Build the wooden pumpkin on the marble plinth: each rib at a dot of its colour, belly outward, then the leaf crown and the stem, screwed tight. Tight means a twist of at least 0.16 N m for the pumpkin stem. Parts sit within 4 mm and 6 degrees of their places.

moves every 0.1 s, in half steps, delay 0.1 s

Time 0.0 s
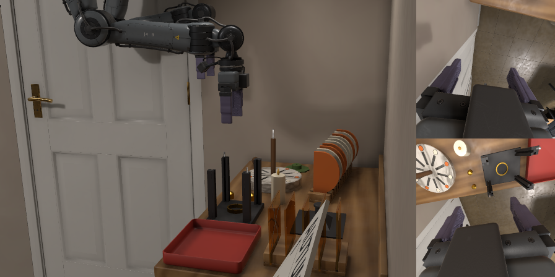C513 R512568578500600500468500405094e422503585 L494549683500600500468500405094e409506713

hold
B503499500
B510496500
B519491500
B529486501
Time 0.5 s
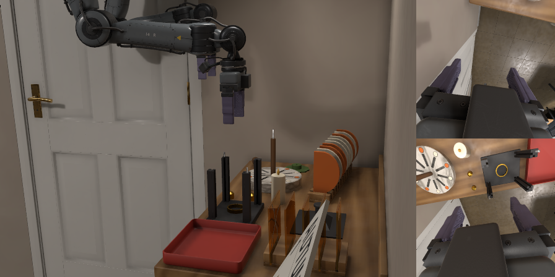C513 R514568576500600500468500405094e424503583 L496549682500600500468500405094e410505712

B537483501
B544480501
B550477500
B555474500
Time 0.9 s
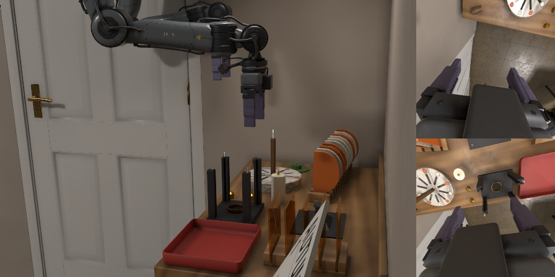C513 R528568563500600500468500405094e436503572 L510549669500600500469500405094e423505700

B557473501
B559473501
B559473501
B557474501
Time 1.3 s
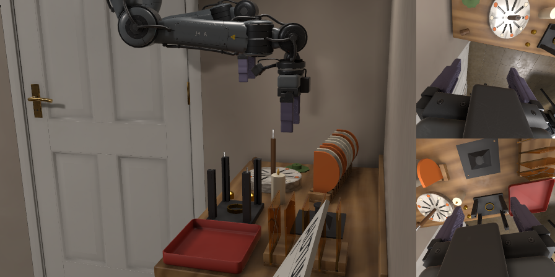C513 R550568544500600500469500405094e457503552 L531549649500600500469500405094e443506680

B553475501
B548478501
B542481501
B535484500
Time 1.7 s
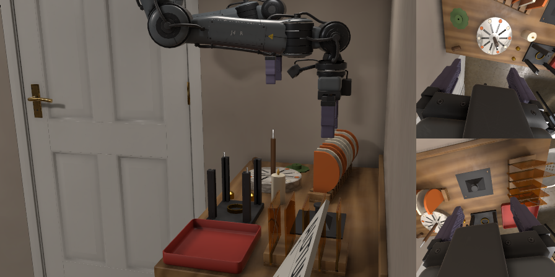C513 R569568526500600500469500405094e477503534 L550549631500600500469500405094e463506662

B527487500
B518492500
B508496500
hold
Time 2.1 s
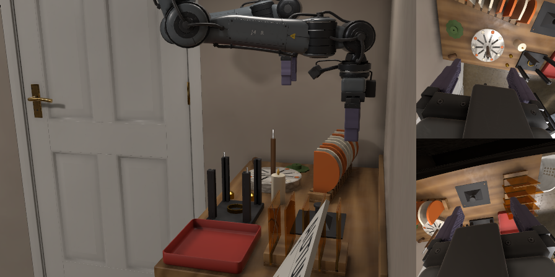C513 R578568518500600500469500405094e487503525 L559549623500600500469500405094e473506653

hold
hold
hold
hold
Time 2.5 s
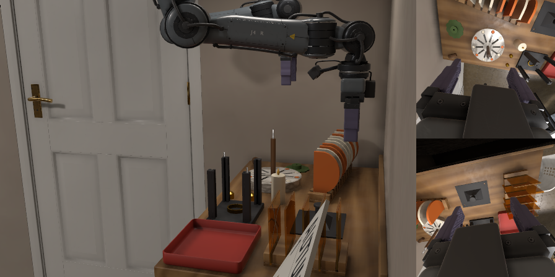C513 R577568519500600500469500405094e487503525 L558549624500600500469500405094e473506653

R462494491500510500500 L515516508500502500495
R422490480500520500500 L533536516500502500484
R394490473500526500500 L546554523500504500500
R387486471500530500500 L564566531500504500472
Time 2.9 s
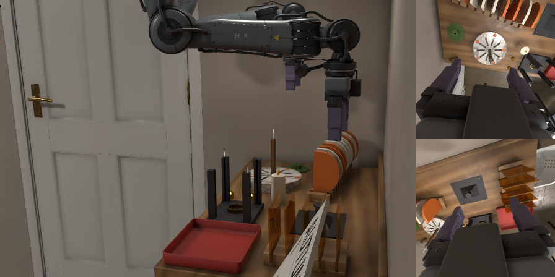C513 R566566516500600500459500409094e479506525 L563555626500600500468500405094e475506651

R382484469500532500500 L575572537500506500500
R380484469500532500500 L580570540501506499478
R378484471500530503500 L584562542501506499500
R378486468500530503500 L591554547500506497484
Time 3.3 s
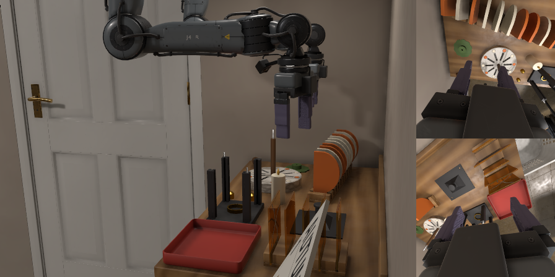C513 R539562509501600500439500421094e454509527 L580571635499600500464500407052e488509645

R381484468500532500500 L597542547500508497500
R378484471500532500500 L600532550501508499485
R381486471500530500500 L598528551501506499500
R389486471500528503500 L589526544499506499500
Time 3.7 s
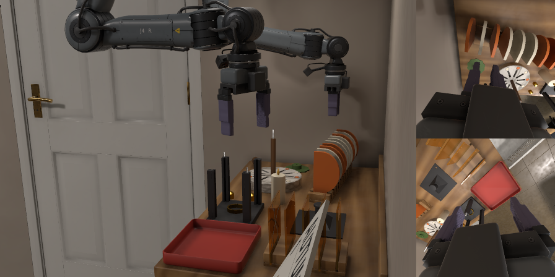C513 R513559502501600500422501438094e431504535 L601580645499600500459500409024e509508644

R433492483500518503500e462480527 L551516526
R480498493e481494485
R497500497e488502463 L500500500501500499500
Re490502460
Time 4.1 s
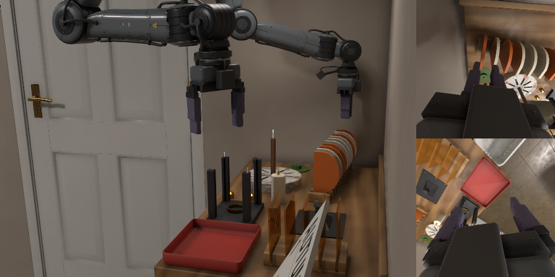C513 R501557499500600500416500446094e422500542 L610583650500600499457499410024e523504646

Re493502460
Re496502460
R500500500e497502462 L500500500500500500497
R464494490500510500500e480492499 L506516503
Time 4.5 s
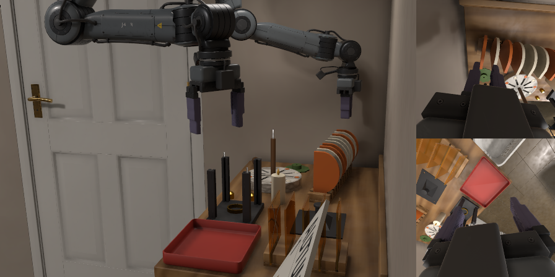C513 R501557498500600500416500446094e421500534 L610583650500600500457500410024e523504646

R415488478500522500500e463476558 L511536506500502500500
R394488475500526500500e471470589 L508532506
R403488477500526500500e493474590
R440492485499518501500e504484558 L503500500
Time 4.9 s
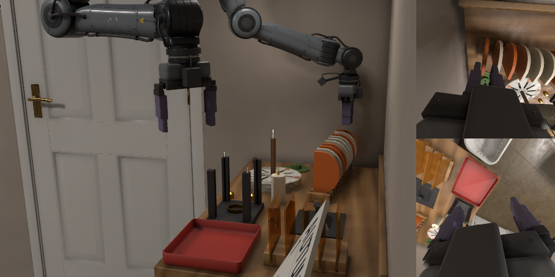C513 R483555494501600500408501460094e415496543 L612589651500600500456500410021e527503647

R475498493e501494518
hold
hold
L500520500
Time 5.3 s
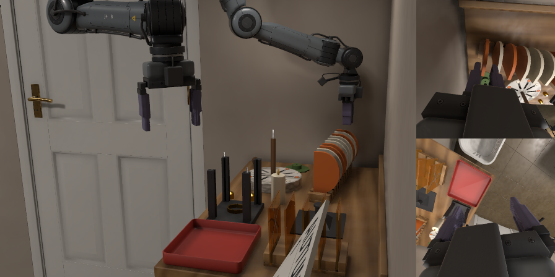C513 R478554492500600500406500465094e416494551 L612589651500600500456500410021e527503647

L500542500
L500548500
L501548499
L500544500
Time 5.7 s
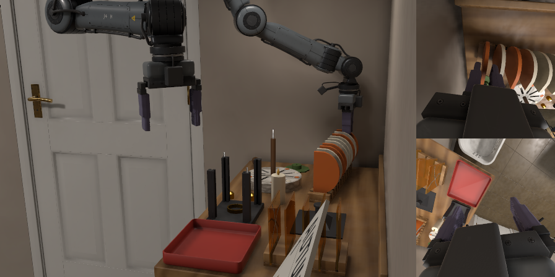C513 R478554492500600500406500465094e416494551 L612597651500600500456500410021e531501647

L501538501
L500522500
hold
hold
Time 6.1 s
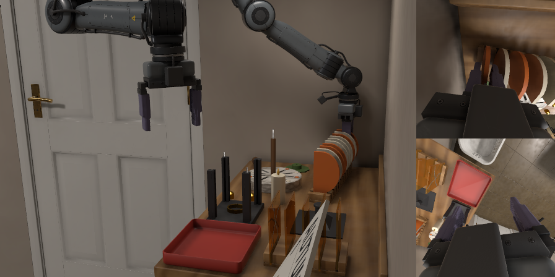C513 R478554492500600500406500465094e416494551 L612604651500600500456500410021e537498648

L500500500500500500480
hold
hold
hold
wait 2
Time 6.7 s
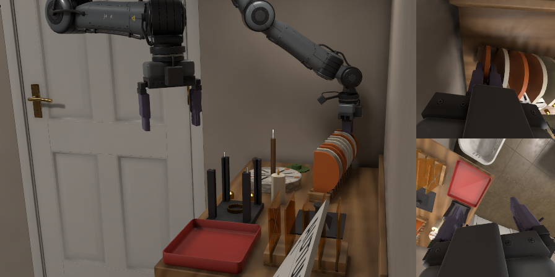C513 R478554492500600500406500465094e416494551 L612604651500600500456500410012e537498647

hold
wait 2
Le501500486
hold
Le502498479
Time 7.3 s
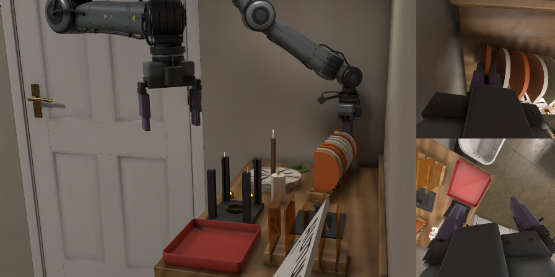C513 R478554493500600500406500465094e416494551 L612604651500600500456500410012e537498646

L501482501e488506473
L501442499e457522477
L499408501e440528487
L497390500
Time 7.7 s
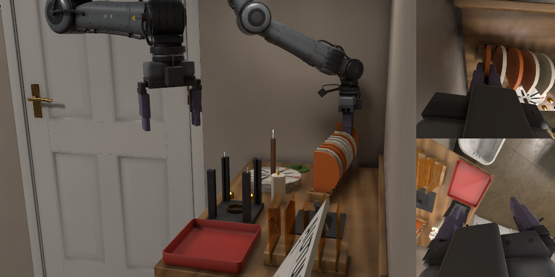C513 R478554492500600500406500465094e415494551 L612595651500600500456500410012e533500642

L499380499
L497378497501502501500
L483394494501516501500
L451432482499544501500
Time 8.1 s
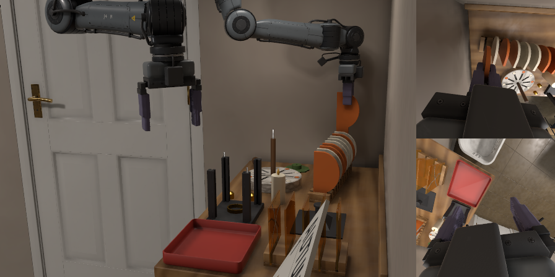C513 R478554492500600500406500465094e416494551 L611569650501600500454501411012e522505643

L423468473499566501500
L414490468501574501500
L414498468501576501500
L416502468499576501500
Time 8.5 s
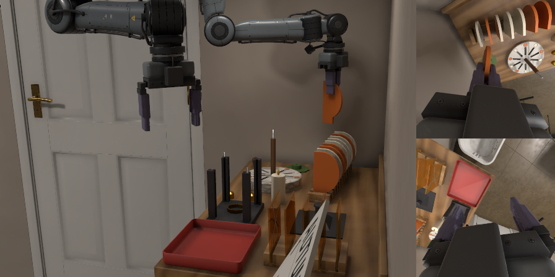C513 R478554492500600500406500465094e415494551 L595562644500600501417501444012e506508645

L416502468499574501500
L415500469500574500500
L414498468500574500500
L414496468500574500500
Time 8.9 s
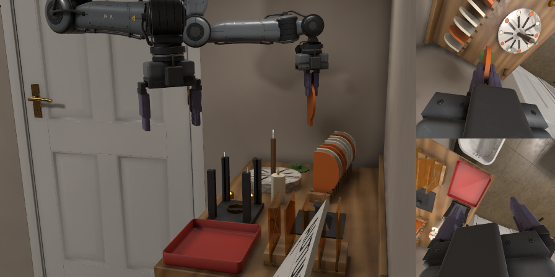C513 R478554492500600500406500465094e416494551 L576562637500600500400500499012e488509643

L416490468500574500500
L416480468500574503500e426480502
L416478468500574503500e429478511
L416488471500574500500
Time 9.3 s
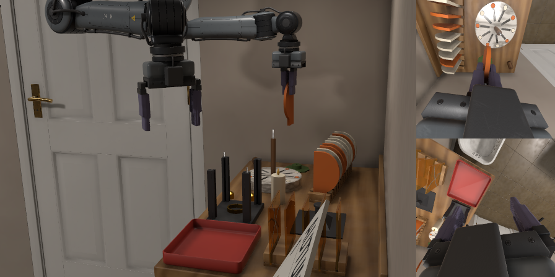C513 R478554492500600500406500465094e416494551 L557558630500600500416500554012e470505643

L415498469500576500500
L416500468499576501500
L423514470499568501500
L440544476499552501500
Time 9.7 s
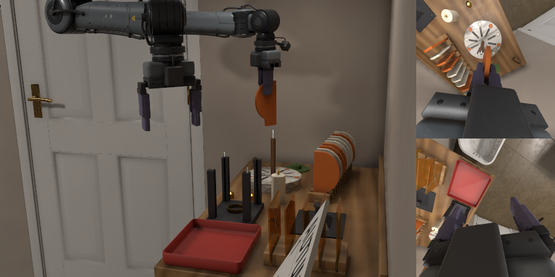C513 R478554492500600500406500465094e415494551 L538558622500600500460500592012e456499651

L460570485499536501500
L482584492
L496588498500502500500
L501588501
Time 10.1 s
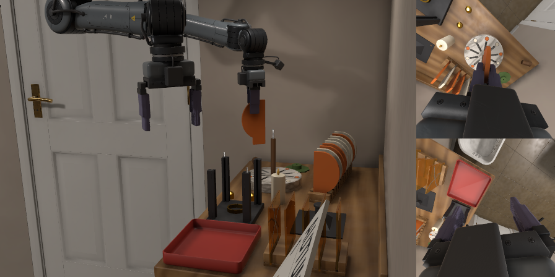C513 R478554493500600500406500465094e415494551 L530574619500600500482500598012e461497670

L503586503e557506532
L503586503e548508513
L501572501e539508507
L503538503e522504504
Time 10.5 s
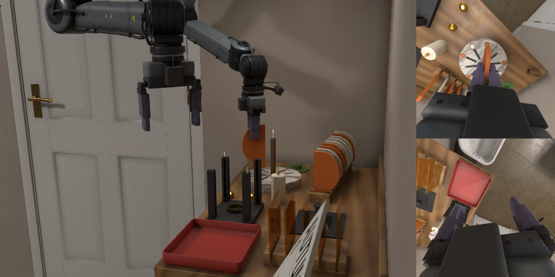C513 R478554492500600500406500465094e415494551 L530593620499600500481500598012e474499678

Le504500502
hold
hold
L501500501
L501506501
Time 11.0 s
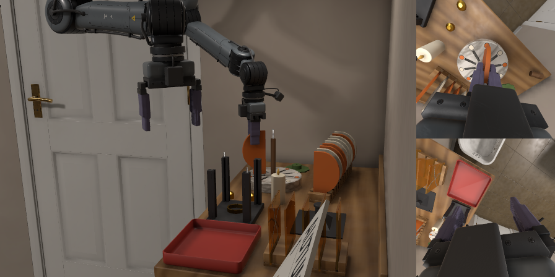C513 R478554492500600500406500465094e416494551 L530596620500600500481500598012e476499678

L501510501
L503510500
L500510500
L500510500
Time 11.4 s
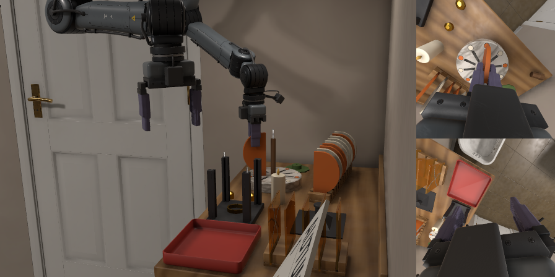C513 R478554492500600500406500465094e416494551 L531598620500600500481500598012e477500678

L500510500
L500512500
L500512500
L500510500
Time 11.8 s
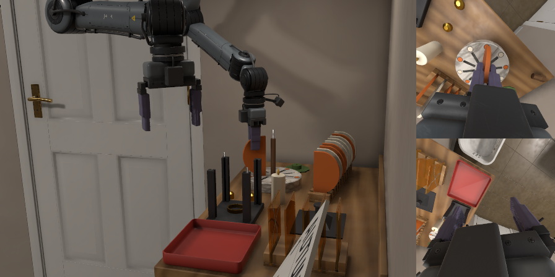C513 R478554492500600500406500465094e416494551 L531600620500600500481500598012e479500678

L500510500
L500510500
hold
hold
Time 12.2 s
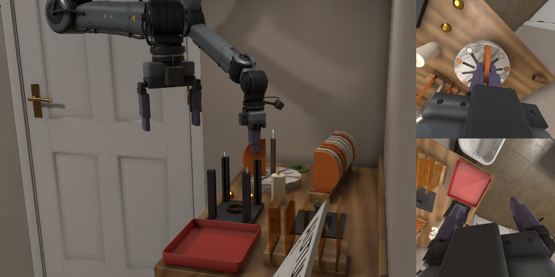C513 R478554492500600500406500465094e416494551 L531602620500600500481500598012e480500677

hold
L500500500500502500510
L500500500500502500507
L500500500500500500500
hold
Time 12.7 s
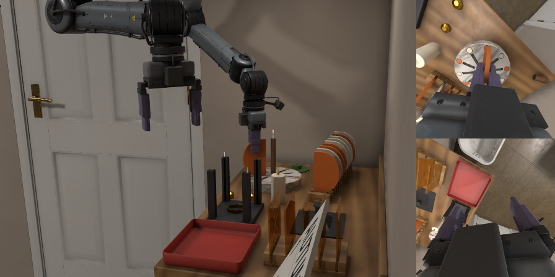C513 R478554492500600500406500465094e416494551 L531602620500600500482500598012e480500677

hold
hold
hold
hold
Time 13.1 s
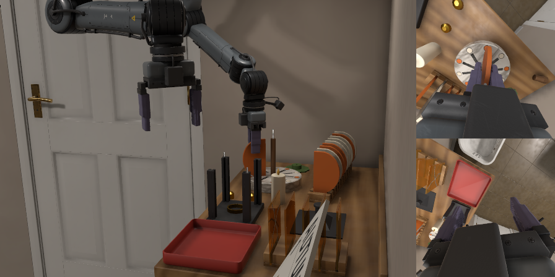C513 R478554492500600500406500465094e416494551 L531602620500600500482500598019e480500677

hold
hold
hold
L501466501
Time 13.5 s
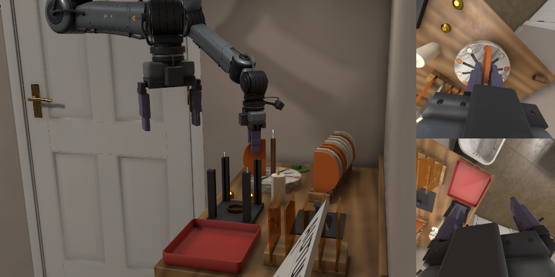C513 R478554492500600500406500465094e416494551 L531602620500600500482500598019e480500677

L503430500500498500500e464490505
L514412503500486500500e445492485
L529412506500472500500e437500455
L555442515500452500500
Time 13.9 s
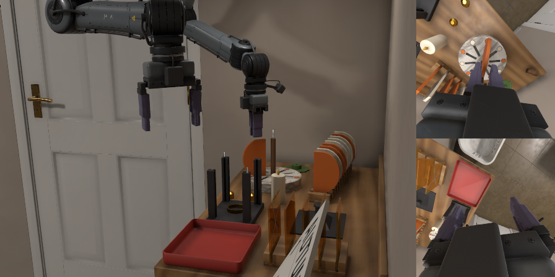C513 R478554493500600500406500465094e416494551 L533587621500600500474500597019e473499677

L573480523500432500500
L581496523501426501500
L581498523501426501500
L583500522500424500500
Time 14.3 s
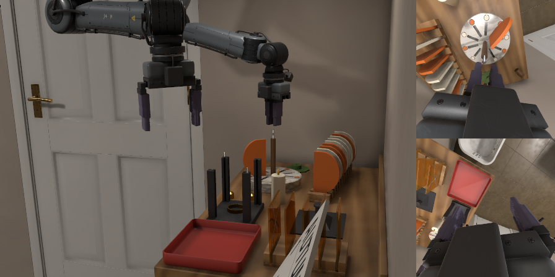C513 R478554492500600500406500465094e416494551 L549582626500600500431500572019e468503660

L581500523501424499500
L581500523501426499500
L581500523501426499500
L581498523500426500500
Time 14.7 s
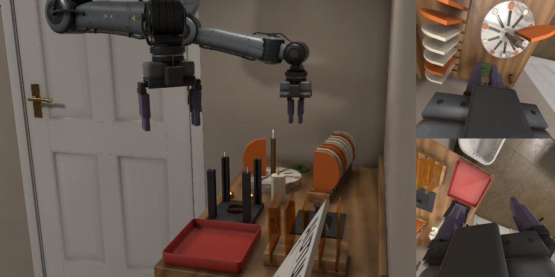C513 R478554492500600500406500465094e416494551 L567582631500600500402500522019e479507649

L581498523500426500503
L580500522501426499500
L581500523503426500500
L581498523500426500500
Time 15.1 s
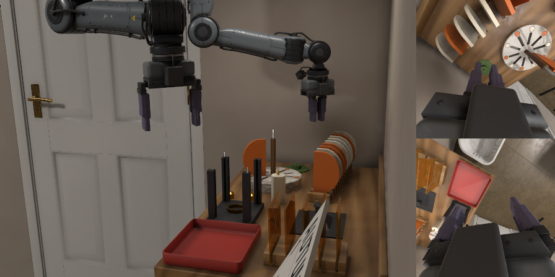C513 R478554492500600500406500465094e416494551 L585582636500600500407500464020e494509643

L581498523500426500500
L577504522501428499500
L573510523501432499500
L550526516500452500500
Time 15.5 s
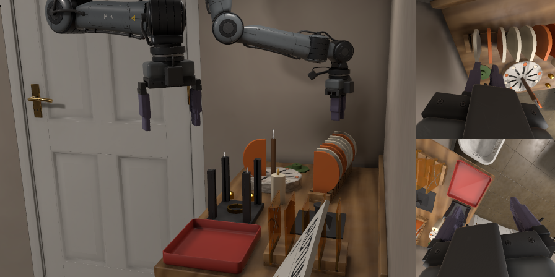C513 R478554492500600500406500465094e416494551 L603583642500600500441500419022e513507640

L528536507500476500500
L508526500501490499500
L503508500501498499500
hold
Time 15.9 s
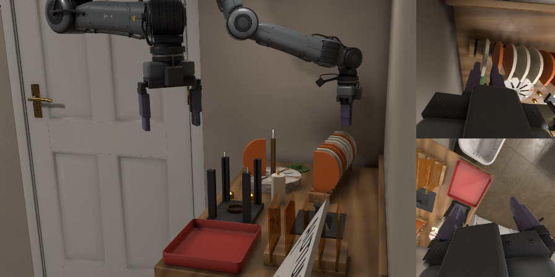C513 R478554492500600500406500465094e416494551 L608588643500600500457500410022e523504638

hold
L497520500
L497542500e519492491
L500550500e527488491
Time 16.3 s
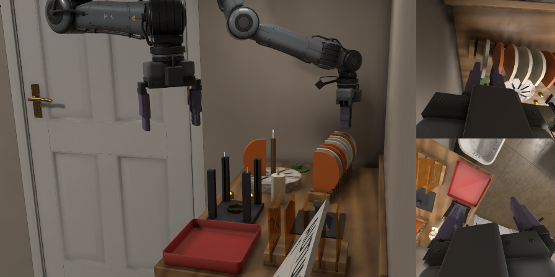C513 R478554493500600500406500465094e416494551 L608592643500600500456500410022e524504638

L503548500e530488497
L500546503
L500538500
L500520500
